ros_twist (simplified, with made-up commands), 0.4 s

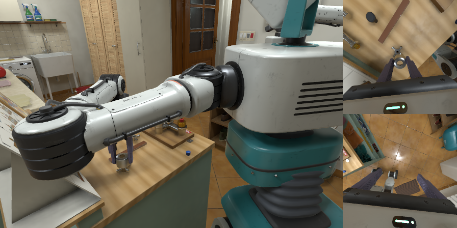R 384 -216 260, 0 0 -100, 0 -100 0, 128. L 185 461 68, 0 1 -100, -16 -99 0, 44. Base. Camera -369 388 481, 89 -16 -42, -18 -98 -2

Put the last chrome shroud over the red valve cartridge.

right_twist: {linear: {x: 0.000, y: 0.000, z: 0.000}, angular: {x: 0.00, y: 0.00, z: 0.00}}
right_gripper: {position: 0.128}
left_twist: {linear: {x: 0.164, y: -0.137, z: 0.070}, angular: {x: -0.01, y: 0.01, z: 0.22}}
left_gripper: {position: 0.034}
cmd_vel: {linear: {x: 0.000, y: 0.000}, angular: {z: 0.000}}
